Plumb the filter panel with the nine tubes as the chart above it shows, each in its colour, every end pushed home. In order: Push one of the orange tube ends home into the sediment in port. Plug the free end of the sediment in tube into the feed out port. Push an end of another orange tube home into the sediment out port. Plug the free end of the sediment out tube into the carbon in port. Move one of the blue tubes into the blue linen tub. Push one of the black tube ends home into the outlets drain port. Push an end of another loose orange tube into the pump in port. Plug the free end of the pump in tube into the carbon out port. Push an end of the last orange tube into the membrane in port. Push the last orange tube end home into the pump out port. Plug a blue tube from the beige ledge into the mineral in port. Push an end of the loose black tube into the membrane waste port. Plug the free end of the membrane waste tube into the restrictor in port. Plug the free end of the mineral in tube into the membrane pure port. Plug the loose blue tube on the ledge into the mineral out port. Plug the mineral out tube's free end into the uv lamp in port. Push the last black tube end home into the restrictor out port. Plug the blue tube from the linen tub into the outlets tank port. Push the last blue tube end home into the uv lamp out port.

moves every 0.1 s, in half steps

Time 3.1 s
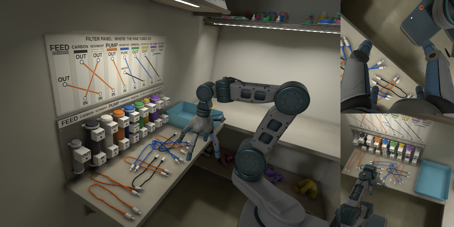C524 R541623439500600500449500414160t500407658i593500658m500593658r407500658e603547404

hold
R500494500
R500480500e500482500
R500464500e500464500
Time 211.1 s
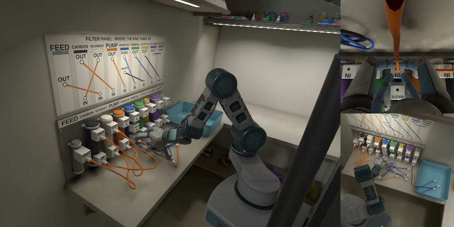C524 R474638469424546545436437456034t500474657i526500657m500527657r473500657e551546430

Rt500499500
R500500500i501500500
hold
hold
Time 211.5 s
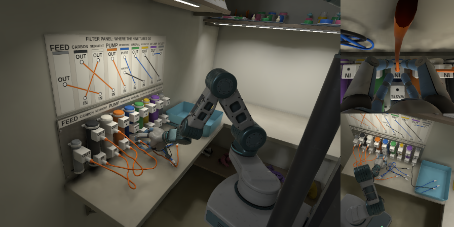C524 R474638469424546545436437456035t500473657i527500658m500527657r473500658e551546430

R498496499m500499500r501500500
R497494500502500501500
Ri499500500
hold
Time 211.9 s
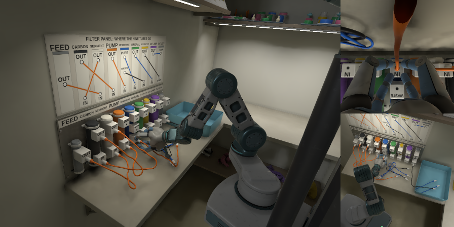C524 R474638469423545546436437456034t500473657i527500657m500526657r474500658e551546430

hold
Rt500511500i489500500m500490500r511500500
Rt500508496i486500494m500486494r514500494
Rt500503500i496500500m500496500r504500500
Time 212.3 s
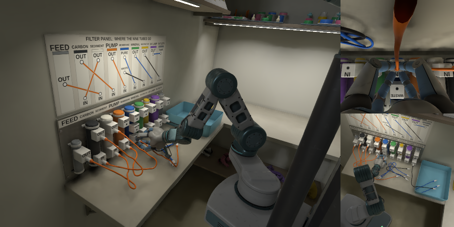C524 R474638469423545546436437456017t500481656i518500656m500517655r483500656e551546430

Rt500501501m500497501r503500501
Rt500510497i485500493m500487494r514500494
Rt500519490i472500483m500473484r528500483
Rt500521487i468500479m500471479r529500479
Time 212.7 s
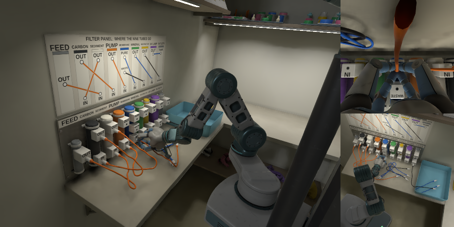C524 R474638469423545546436437456007t500484656i515500655m500510653r489500654e551546430

Rt500520488i469500479m500476483
Rt500523485i465500474m500473479r529500478
hold
R499498502503500502500
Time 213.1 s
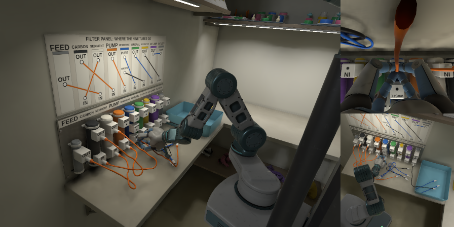C524 R474638469423545546436437455006t500484655i515500655m500509653r490500653e551546430

R494500505505500506500
R487500507506500512500
R481500511507500513500t500526483i461499468m500470475r532499474
R477500513509500515500t500529480i457499463m500466470r536499469
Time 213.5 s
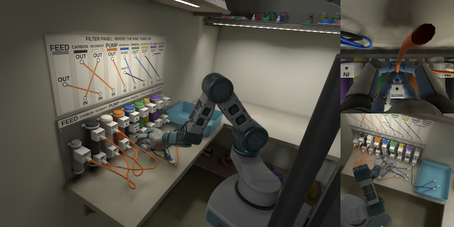C524 R473638470420538547441435453006t500484655i515500655m500509653r490500653e547550429

R477498513509500515500t500531477i454500458m500462463r540500461
R476498514506500512500
R473498515
R471498518498502499500i454500457
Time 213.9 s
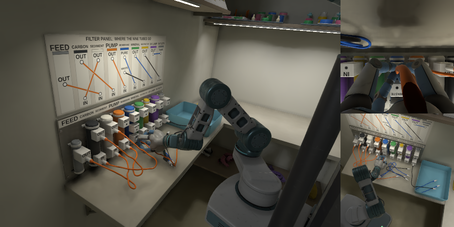C524 R473638470419534548444434451005t500484654i515500655m500509652r491500653e545555427

R470496520496502492500
R469496517496500492500
R469498517
hold
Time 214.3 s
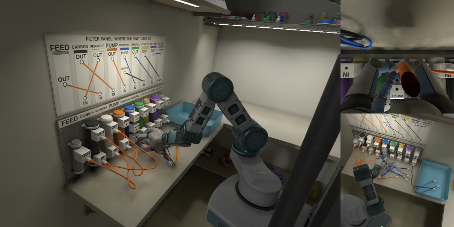C524 R473638470421540547439436453005t500484654i515500655m500508652r491500653e546549429

hold
R475498516500500503500
R480500512
R487500507500500500500
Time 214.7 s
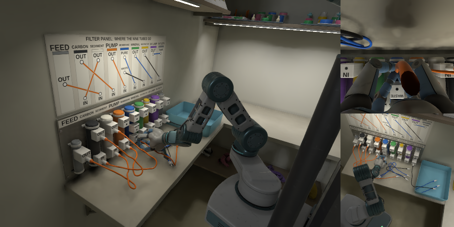C524 R473638470421540547439435453005t500484654i515500655m500509652r491500653e547549429

R493500502t500525484i462500470m500470474r532500473
R497500500t500509496i486500493m500488493r512500493
R498500499t500499500i501500500m500501500r499500500
R500500500t500497500i503500500m500503500r497500500
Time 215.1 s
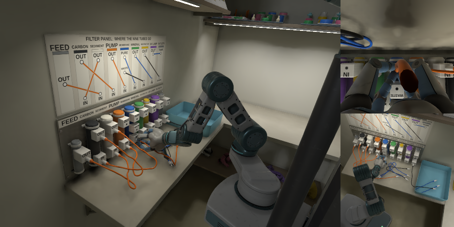C524 R473638470421540547439436453009t500482655i517500656m500510653r489500654e547549429

R501500498t500495500i505500500m500505500r496500500
R504500495t500489501i512500501m500515503r485500502
R508500493t500488502i512500501m500516504r483500503
R512496494t500493502i508500501r487500503
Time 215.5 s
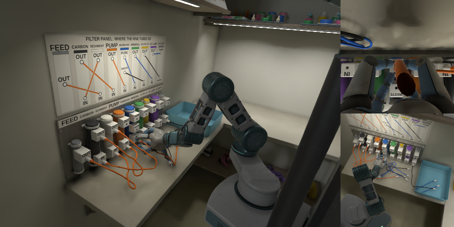C524 R474638469421540546439436453034t500471657i528500657m500524656r475500656e548549428

R515492494m500507502
R517482491498502499500m500504501e536486495
R520476490497502498500t500505500i497500501m500497501r503500501e550478501
R522472494488506499500m500497501e557468509
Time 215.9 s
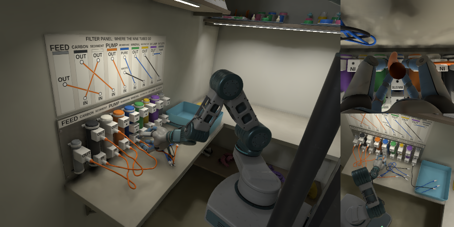C524 R479634467422542547438435455036t500472657i528500657m500527657r473500657e554546427

R520474500480510497500t500505500i496500500m500496500r504500500e565462518
R519478508469516494500t500505500i495500500m500496500r505500500e572462525
R526482515462522491500t500504498i492500497m500493497r507500497e571460530
R533488523461524488500t500516492i475500487m500475487r525500487e568470527
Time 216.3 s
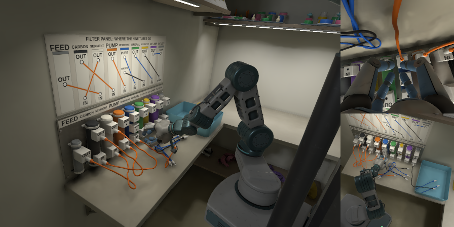C524 R484630469431556545431431480023t500479656i521500656m500521656r479500656e568538432

R542492528465522483500t500506497i491500496m500491496r509500496e564474525
R551494535471520482500t500513494i481500489m500481489r519500489e557480521
R555498537475518480500t500495505i507500506m500507506r492500506
R558498540477518477500t500496502i503500502m500502502r497500502
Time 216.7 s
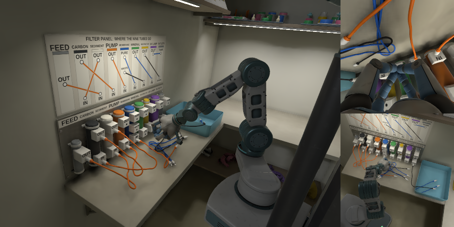C524 R495630476446573541421439505009t500485655i512500653m500513654r488500653e580534436

R562496541477518477500t500494503i506500504m500505503r494500504
R559498541479520478500t500503499i496500499m500496498r504500499
R556500541480522477500t500516492i478500487m500478487r522500487
R555500540480522477500t500527483i463500471m500463471r537500471
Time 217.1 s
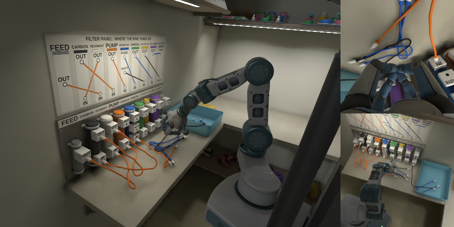C524 R508629485465587535414455526002t500489653i509500653m500510653r491500653e586533438

R556502539483524476500t500499501i499500500m500499500r501500500
R551512535483528476500t500492505i510500505m500509505r490500505
R542524530483532479500i510500505m500509505r490500505
R530538523484538482500
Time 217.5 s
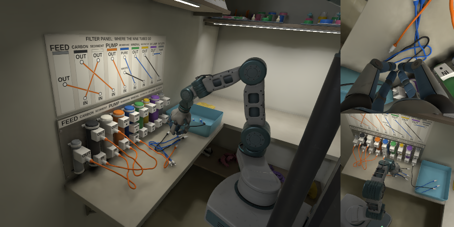C524 R519633492486595528417473549015t500482657i517500657m500517657r483500657e583534442

R522544517487540485500
R514538511491532488500
R508524506495522491500
R505512504
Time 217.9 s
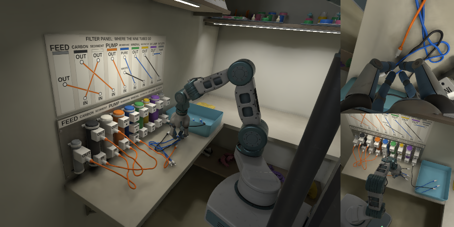C524 R522640494499597524427483567018t500482658i518500657m500519658r482500657e574537446

hold
hold
hold
hold
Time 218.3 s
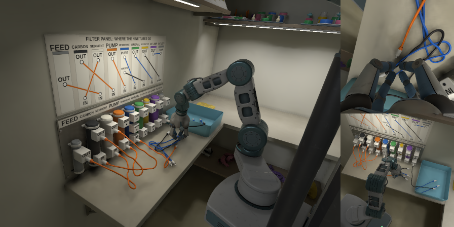C524 R522640494499597524427483567018t500482658i518500657m500519658r482500657e573537447

R499500494500510500500
R499500489500522500500
R498500483500536500500
R496500479500546500500
